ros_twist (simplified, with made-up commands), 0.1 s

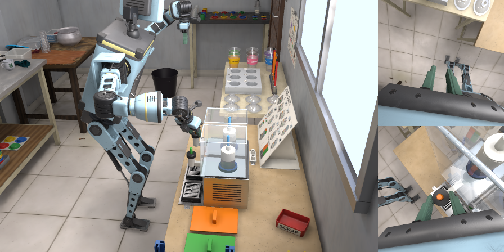R 480 -464 234, 24 45 -86, 88 -47 0, 39. L 334 318 419, 0 0 -100, 0 -100 0, 25. Base. Camera 666 -1913 1109, -13 86 -50, 99 13 -3

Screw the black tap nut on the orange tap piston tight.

right_twist: {linear: {x: -0.002, y: 0.003, z: 0.002}, angular: {x: 0.01, y: 0.00, z: -0.12}}
right_gripper: {position: 0.033}
left_twist: {linear: {x: 0.000, y: 0.000, z: 0.000}, angular: {x: 0.00, y: 0.00, z: 0.00}}
left_gripper: {position: 0.025}
cmd_vel: {linear: {x: 0.000, y: 0.000}, angular: {z: 0.00}}
